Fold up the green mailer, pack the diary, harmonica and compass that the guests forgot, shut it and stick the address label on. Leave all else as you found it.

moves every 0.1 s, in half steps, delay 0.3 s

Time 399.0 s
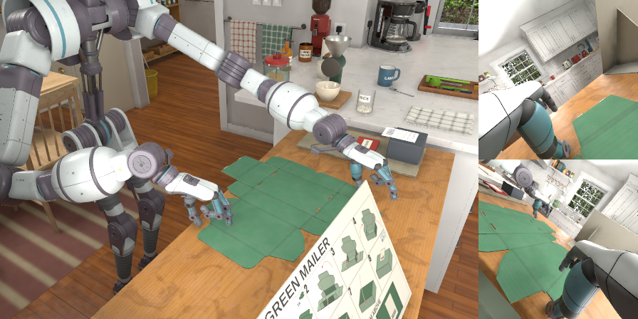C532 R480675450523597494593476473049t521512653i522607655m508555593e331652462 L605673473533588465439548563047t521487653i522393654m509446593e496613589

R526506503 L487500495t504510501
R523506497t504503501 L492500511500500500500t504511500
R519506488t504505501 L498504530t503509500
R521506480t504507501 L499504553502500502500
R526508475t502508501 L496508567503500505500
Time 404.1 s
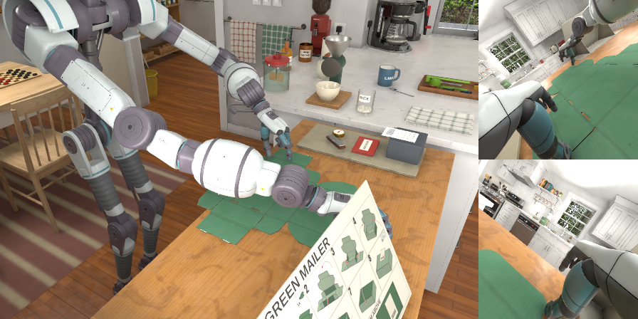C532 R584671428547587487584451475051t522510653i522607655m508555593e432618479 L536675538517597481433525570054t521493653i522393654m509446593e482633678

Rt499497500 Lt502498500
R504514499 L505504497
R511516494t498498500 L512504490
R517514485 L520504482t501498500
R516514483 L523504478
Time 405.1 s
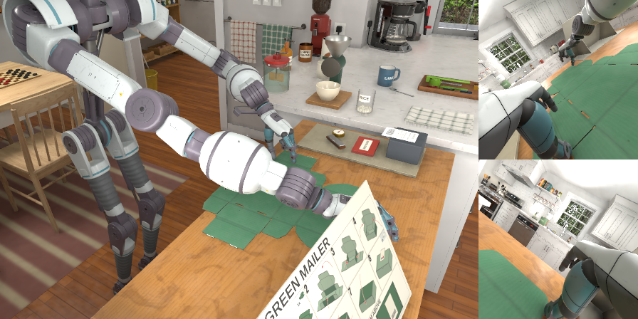C532 R587671426547587487584451475052t523509653i522607655m508555593e441606483 L539675534517597481434526570050t522490653i522393654m509446593e483634674

R501512496 L504500499t500499500i500503500
R498502491496500497500t497498500e472534478 L501488504i500506495
R493496496e447556458 L498476508i500506494e507484514
R489492506e445552458 L486470507i501505492
R486484509500498498500e452540466 L474470505t499497500i500503497
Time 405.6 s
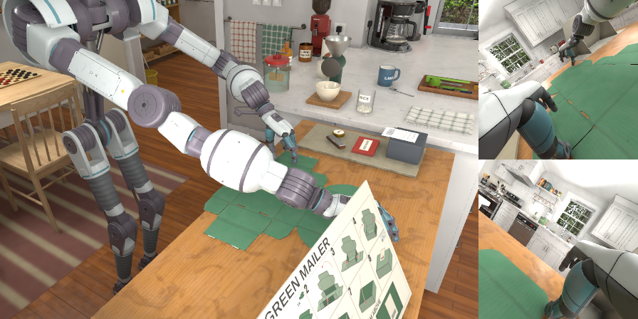C532 R587671425547587487584451475051t522510653i522607655m508555593e442604484 L540675533518597481434526570050t522490653i522394654m509446593e484634674

R474478517t501500500e439552461 L474480507t500487499i500508500m500500498
R464472527t502501500e425566460 L480486506t500498497i500501496m499500500
R457470528e425562466 L483488503t501498492m500500501
R453474531498494502500 L477490501t501501492i500497497m500500501
R442484541495482505500 L467488499498500500500t501498492
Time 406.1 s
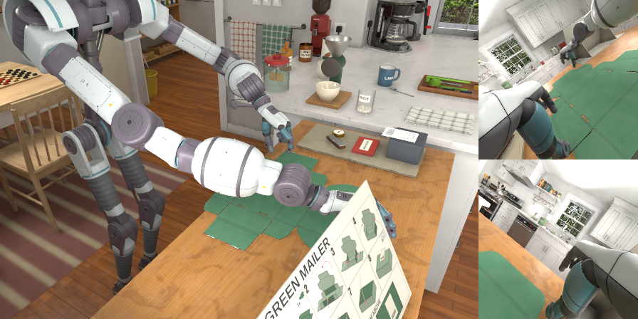C532 R585668426548587486583450476052t519508653i522607655m508555593e429617474 L537668535518596481434526570043t521487653i522402647m509446593e484632677

R438494551494472509500 L460490496496502497500t500494499i501506499m500500498
R441504549493466513500 L453498490493504494500t499501500i500499500m501500500
R448510544491462514500 L452506486491504492500t500501498i500498500m500500501
R451514541491462514500 L452510484491504492500m500500501
R453512541493464513500 L455510482491504492500
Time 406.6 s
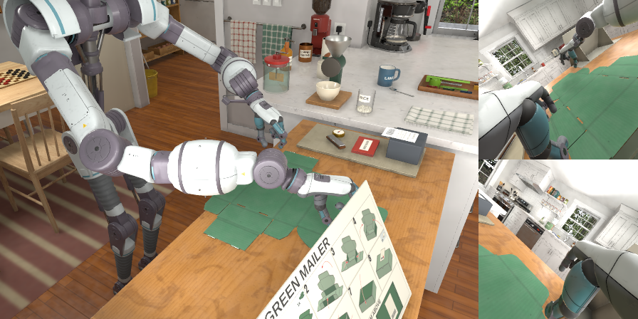C532 R570661437546588487587452487051t521509653i522607655m508555593e409629463 L529664535519596479434528570035t523480643i523405643m508446593e483632679

R451512541493464515500 L454510484489504492500
R451510541493462515500 L452508484489504492500e473526503
R450510543493462515500 L454510484491504492500
R453510541493464515500 L456514485491504492500
R453512541491464514500 L462522484491504494500
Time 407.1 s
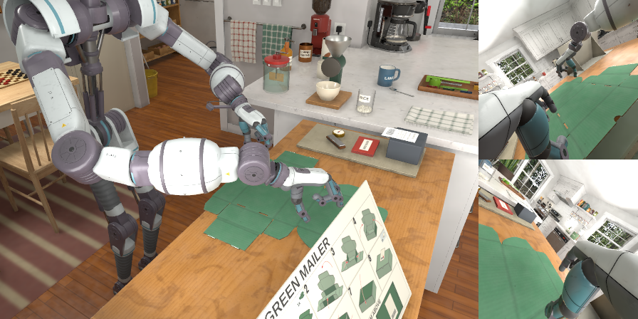C532 R555664449539592492591464521051t521509653i522607655m508555593e398624452 L516665530525592470440539569037t523481641i523403643m509446593e476640680

R453510541491464512500 L472528486493504494500
R453510541493464513500 L484536490495502495500
R452512543493464515500 L491542494
R453512541491464514500e500484490 L499540494
R455510542491464514500 L505538495
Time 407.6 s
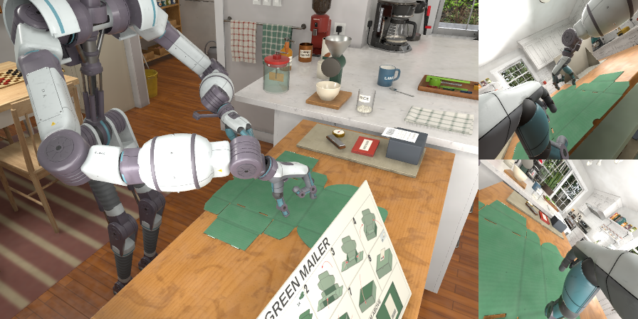C532 R541667460530595494582478553051t521509653i522607655m508555593e392622447 L506669526530587462445549568037t523481641i523403643m509446593e468647680

R455510542491464514500 L509536496
R457516540493468513500 L511532494
R467530530496476511500 L517516489e506500489
R482544519496484507500 L521506486e515496487
R494550509 L524500484
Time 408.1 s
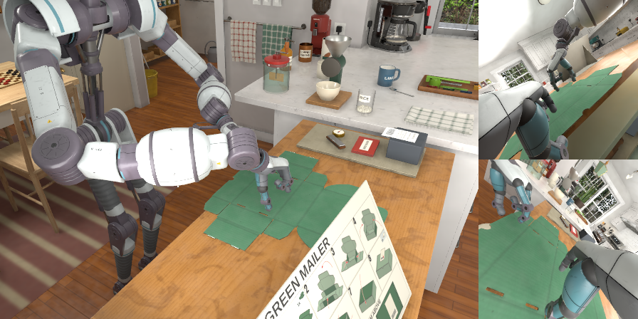C532 R529670471521597493564492576051t521509653i522607655m508555593e391619445 L506679524531587461446550568037t523481641i523403643m509446593e462652678

R498544502 L519500488
R498534498
Rt501502500 L504504499
hold
hold
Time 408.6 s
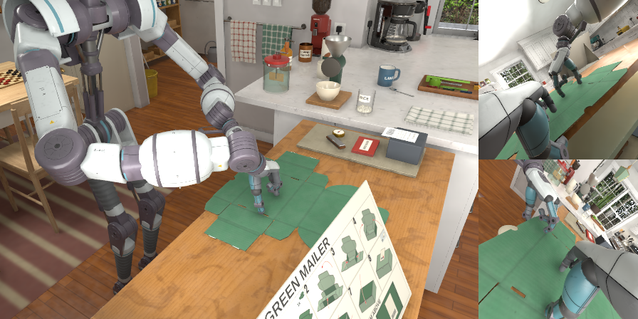C532 R522677477517598491552499585052t520508653i521607655m508555593e391621446 L511681521531586461446550568037t523482641i523403643m509446593e465652675

Rt503503501i502501500
Rt504503501
Rt505504501i503501500 L509498494
Ri503501501 L511498494
hold
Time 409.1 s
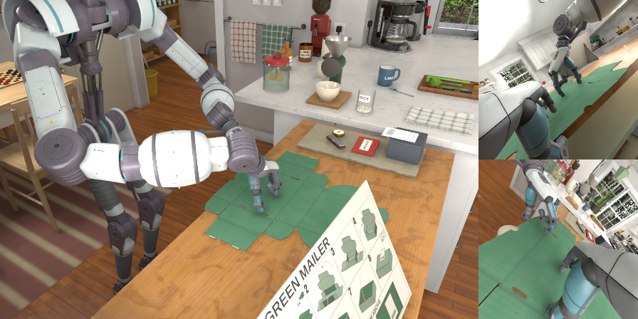C532 R522677477517598491552499585053t519507653i520607654m508555593e391621446 L510682521531587461446550568037t523481641i523403643m509446593e465652675

Rt505505501i503501501
hold
Rt505505501
L507486493502500500500
Rt506505501i503500501 L515462489505502503500
L522444484509502508500
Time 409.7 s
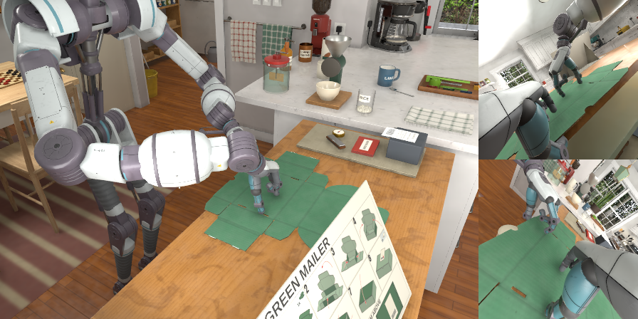C532 R522677477517598491552499585052t520508653i521607654m508555593e392621446 L511682521531587461446550568037t523481641i523403643m509446593e465652674

L526440481511500508500
Rt504503500i502500500 L535446477511500508500t499497499e560458467
Rt501506500i500495500m500500498 L543456470511500508500t498496499e559458461
Rt501511500i501490500m500499496 L552466466511500508500
Rt501513500i501488500 L554478464511502508500
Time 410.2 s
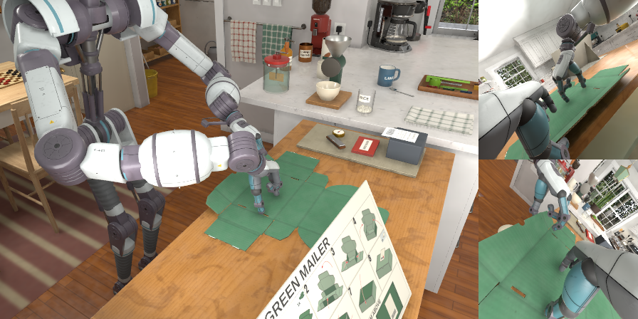C532 R522677477517598491552499585052t521508654i522607655m508555593e392621446 L514672519528590465444544570039t524484642i523403643m509446593e474646671

Rt502510500i502491500m500500496 L557490463511500508500t499496498
Rt502508500i502493500m500500496 L557504461509500508500t498496498
Rt502506500i502496500m500500496 L554516464509500508500
Rt502505500i502497500m500500496 L547524471507500506500
Ri502498501m500501498 L521514488
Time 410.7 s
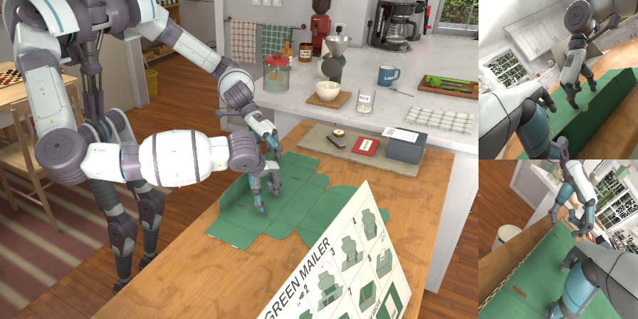C532 R522677477517598490552499585051t520508653i520606654m508554589e392621446 L526665512521594474442534574037t523482642i523403643m509446593e486638659

Rt502504501m500500501 L479492514496500497500e492502527
Rt502503501i502499501m500500503 L448482532489500492500e478512555
Rm500500504 L436494542488500491500
Rm500500503 L434518542488500491500t500501500
Rt502502500m500500503 L441536537488500491500
